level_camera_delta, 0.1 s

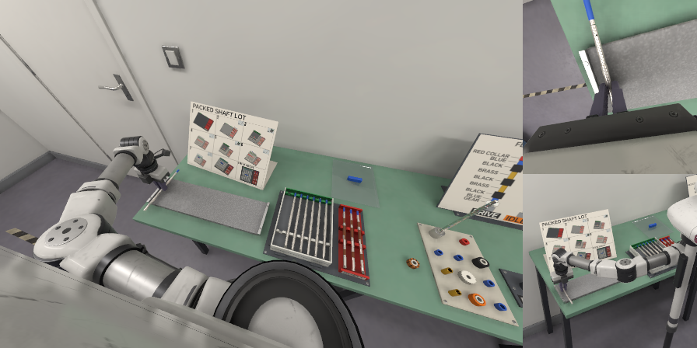R -424 600 453, -1 100 0, 96 1 -29, 9. Base. Head 16 49. Camera 1439, 0 75 66, 100 0 0

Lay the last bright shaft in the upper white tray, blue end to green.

R530473492500500500491 B500500500
